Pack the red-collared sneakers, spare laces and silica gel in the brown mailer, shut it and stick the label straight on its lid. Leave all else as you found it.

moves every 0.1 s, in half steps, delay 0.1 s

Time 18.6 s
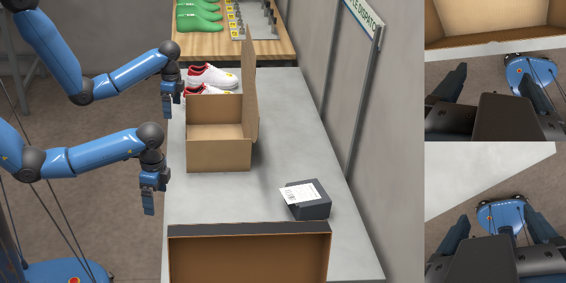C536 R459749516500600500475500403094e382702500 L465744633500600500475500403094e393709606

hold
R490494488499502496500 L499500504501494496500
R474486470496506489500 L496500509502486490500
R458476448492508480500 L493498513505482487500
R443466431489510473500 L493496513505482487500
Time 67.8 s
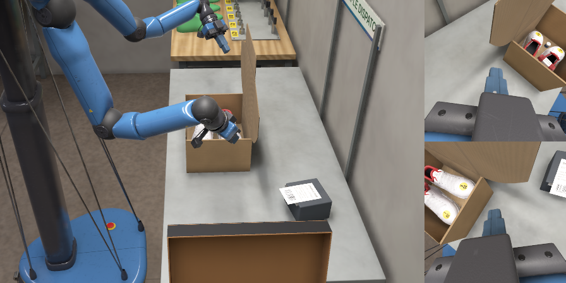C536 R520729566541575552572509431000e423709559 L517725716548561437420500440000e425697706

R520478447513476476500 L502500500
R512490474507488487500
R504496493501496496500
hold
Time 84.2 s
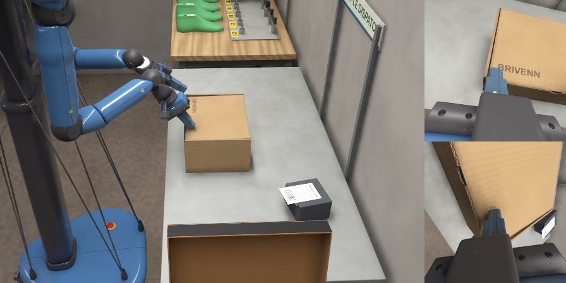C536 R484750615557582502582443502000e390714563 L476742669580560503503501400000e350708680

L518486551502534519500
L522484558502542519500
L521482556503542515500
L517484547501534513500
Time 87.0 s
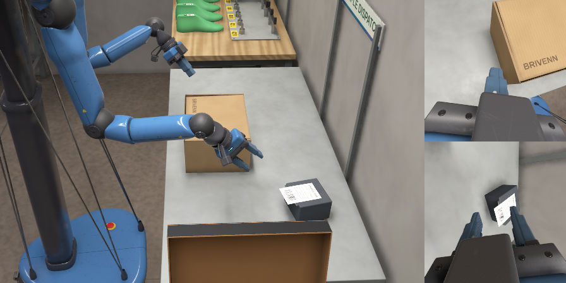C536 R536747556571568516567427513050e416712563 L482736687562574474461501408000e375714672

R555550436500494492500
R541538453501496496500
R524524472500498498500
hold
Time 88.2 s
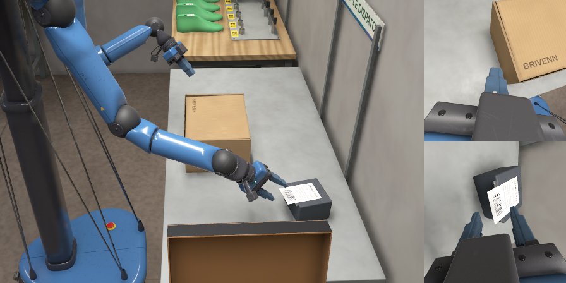C536 R554761542575563520561423516050e437703554 L482736687562574474461501408000e375714672

R529518506
R523506505
R513490505
R505478503
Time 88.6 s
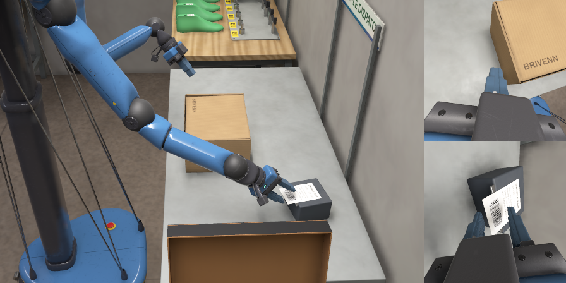C536 R561766543575563520561423516042e447696552 L482736687562574474461501408000e375714672

R500484502
R500494500
hold
R500500500500502500460
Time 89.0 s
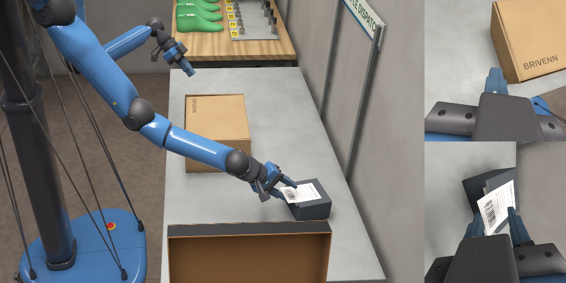C536 R562763544575564520561423516042e447697553 L482736687562574474461501408000e375714672

R500500500500502500460
R500498500500500500460
hold
R500498500500500500468
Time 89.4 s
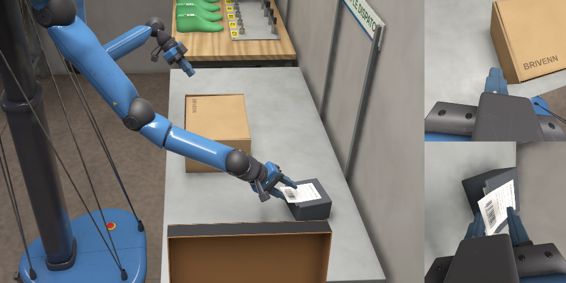C536 R562763544575564519562423515032e446697553 L482736687562574474461501408000e375714672

R500500500
hold
hold
hold
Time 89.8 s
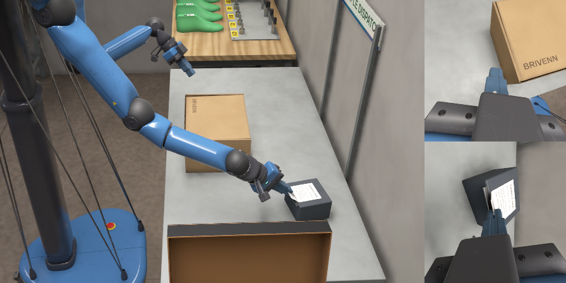C536 R562763544575564519562423516000e446697553 L482736687562574474461501408000e375714672

hold
R496482499
R493464496
R486452497
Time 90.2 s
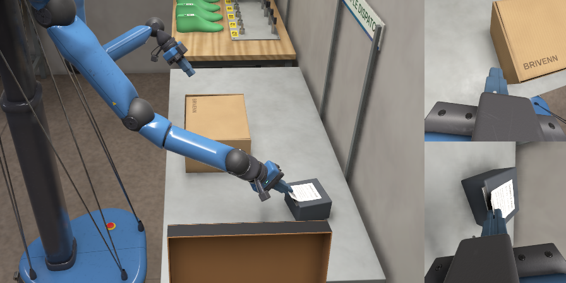C536 R562761544575564519562423516000e445698553 L482736687562574474461501408000e375714672

R486440499
R485430505
R483422515
R473428541500502500500
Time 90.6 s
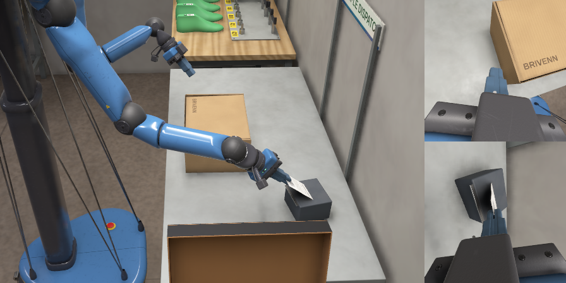C536 R559748543575564519562423515000e439702555 L482736687562574474461501408000e375714672

R461438567500504498500
R453444586500506498500
R449446593500506498500
R449448595500506498500
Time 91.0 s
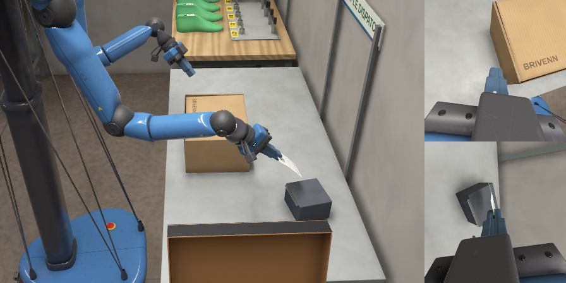C536 R551734556576563517562422514000e429708561 L482736687562574474461501408000e375714672

R449454597500506498500
R446464599500506500500
R442474598502506500500
R440486600502506498500
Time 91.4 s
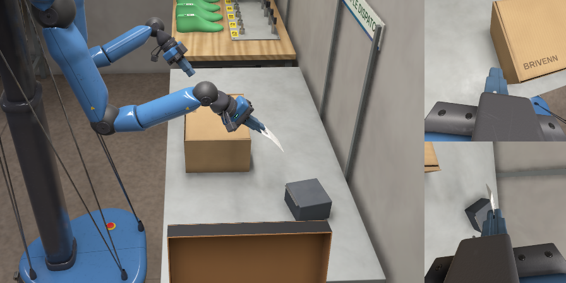C536 R539724578577563512562422511000e418711568 L482736687562574474461501408000e375714672

R437498601500506500500 L503500497500502500500
R436506601500506500500 L522498474500516500500
R436510599500506500500 L545498450502532502500
R438514597500506500500 L568498429502548502500
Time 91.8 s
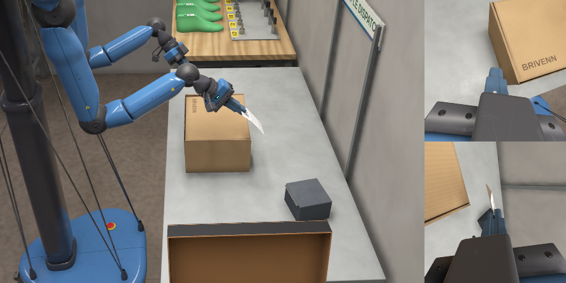C536 R525722600578562508562422507000e408713572 L484736685561574471456501410000e377714673

R440516598502506500500 L584498412502560502500
R441516596502506500500 L587498408502564502500
R442514590500506500500 L580498411502562502500
R452508570500504500500 L563496427502550502500
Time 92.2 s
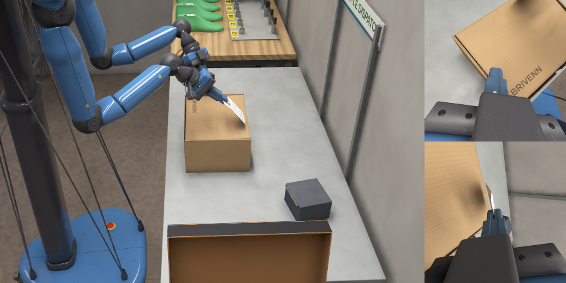C536 R511726621578562504562421504000e404714574 L501736667542576451424501436000e401712679

R467504550502502500500 L543496450502536500500
R482502525 L522496474500518500500
R492502507
R498500500500500502500
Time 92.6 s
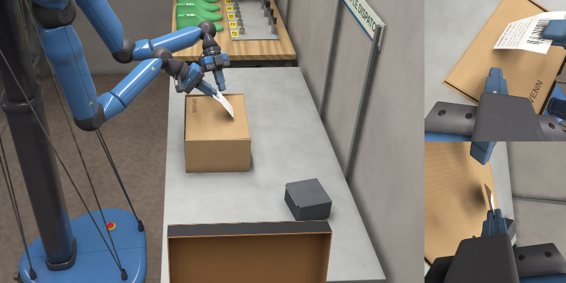C536 R504727633579562503562421502000e404713576 L511736655526577442409500459000e418706679

L500500500
hold
R500504500 L500502498
R498520500 L504506480500502500500
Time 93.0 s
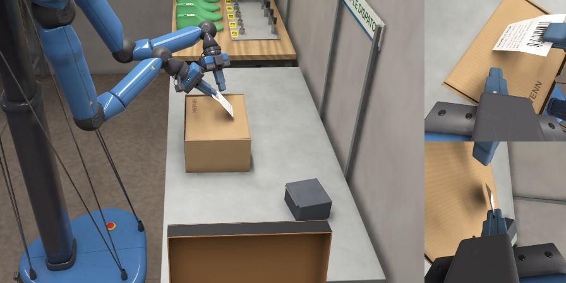C536 R503727633578562502562422502000e404713577 L511736655526577441409500459000e418706679

R492536500 L508510461
R484542499 L511512447
R476540497 L513514439
R474540498 L511516439
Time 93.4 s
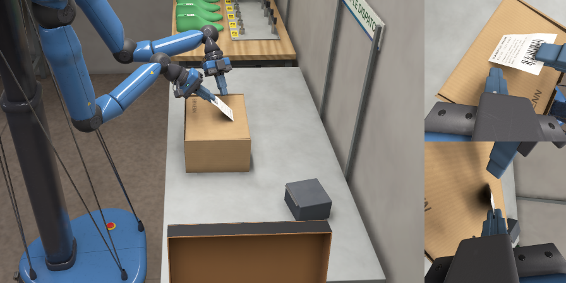C536 R502734633578562502562422502000e402714575 L513738648526577441408500460000e419706677

R475540501 L510518443
R482540500500502500500 L508520453
R488538499 L505524466
R494524501500500500500 L502526474
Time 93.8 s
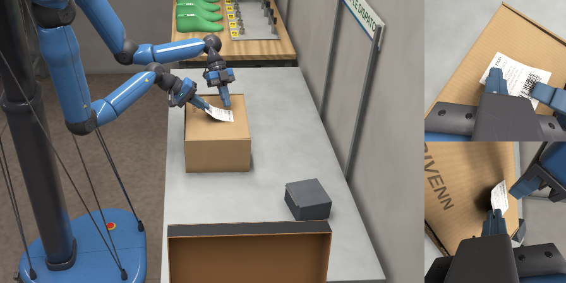C536 R497743633578562502562422501000e399714571 L516742635526577441408500460000e421705673

L501524478
L499524487
R500498500 L498520498
L498514502
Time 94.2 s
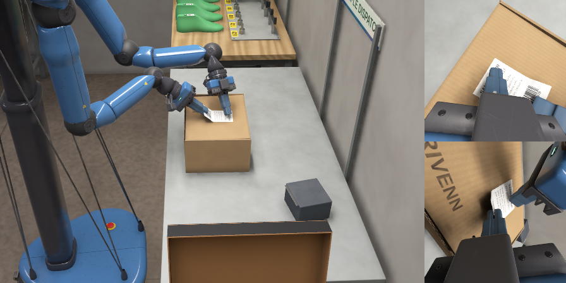C536 R496746633578562502562422501000e398714571 L516747631526577441408500460000e421705671

R500500500500500500514
hold
hold
hold
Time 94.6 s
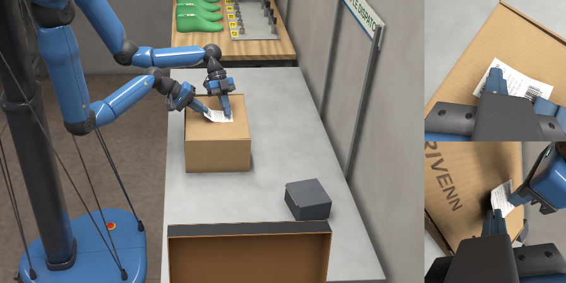C536 R496746633579562502562421502000e398714571 L516748631527576441408501460000e421705671

hold
hold
R500500500
R482498500
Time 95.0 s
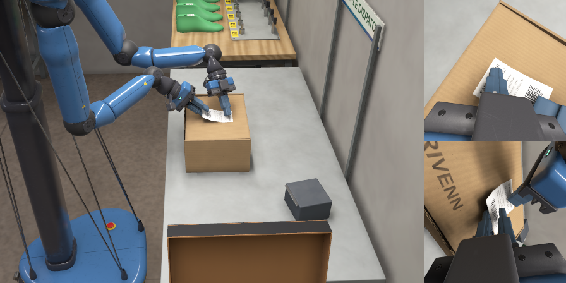C536 R496745633579562502562421502014e398714571 L516748631527576441408501460000e421705671

R463494500
R460480498
R469466493500500500526 L498510502
R485466474 L494500501
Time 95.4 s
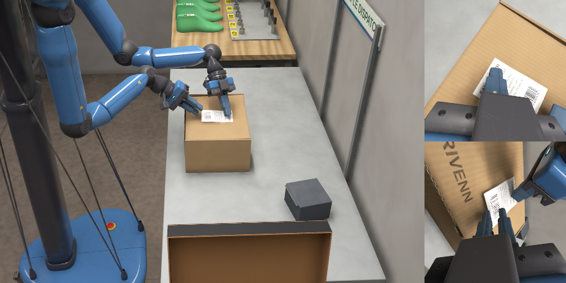C536 R489743632579562502562421501014e395714568 L516748631527576441408501460000e421705672

R501472449 L484492501
R514480417 L464490498
R518484396 L449496497
R518486387 L458510497
